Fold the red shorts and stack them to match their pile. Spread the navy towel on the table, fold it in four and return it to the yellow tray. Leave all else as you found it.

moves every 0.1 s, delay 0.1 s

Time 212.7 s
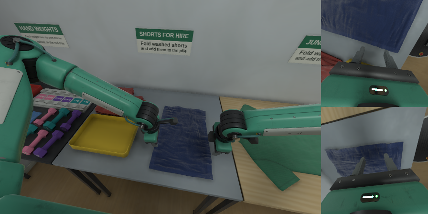C543 R562638333505598519486520403061e639546293 L497637343513597520488521403059e409540340 E509543

R502499520497500503500 L503499520496500501500
R502499520497500502500 L503499519496500501500
R502499519497500502500 L503499519497500501503
R502499518497500502500 L503499518497500501500
R502499517497500502503 L502499517497500501500e506501502
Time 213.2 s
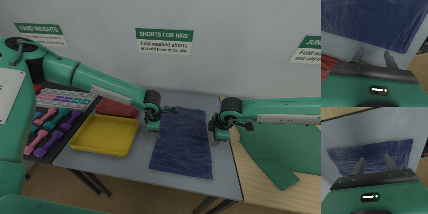C543 R563638344500599513485513402061e639547294 L499637354511599513487514402062e410541340 E509543

R502499516498500502500e494499506 L502499517497501501500
R502499515498500502500e494499506 L502499516497501501500
R501498515498500502500e495503506 L502499514
R501499513498500502500 L502499513498500500503
R501499511 L502499512498500500500
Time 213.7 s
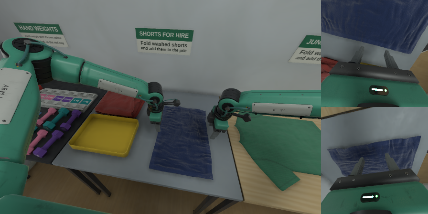C543 R564637353497600508485508401064e636547296 L501637363509599507486508401064e413541341 E509543

R501499510499500501500 L501499510498500501500
L500499505
R500499501 L500499501500500500500
hold
R500499499500500500500
